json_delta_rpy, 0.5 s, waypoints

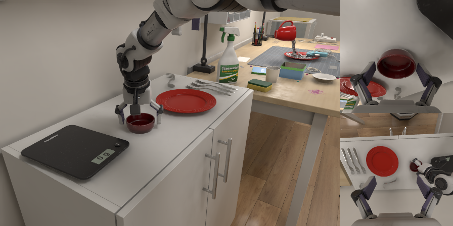R 631 -136 266, 0 0 -100, 0 100 0, 96. L 708 -9 19, 13 -21 -97, 84 54 -1, 96. Camera 259 530 382, 49 -76 -43, -84 -54 0

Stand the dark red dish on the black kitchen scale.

{"right": {"position": {"x": -0.1, "y": -0.1, "z": 0.0}, "rotation": {"roll": 0.0, "pitch": -0.1, "yaw": 0.0}}, "left": {"position": {"x": -0.6, "y": -0.2, "z": -0.3}, "rotation": {"roll": 0.0, "pitch": -0.1, "yaw": 0.0}, "grip": 0.56}}
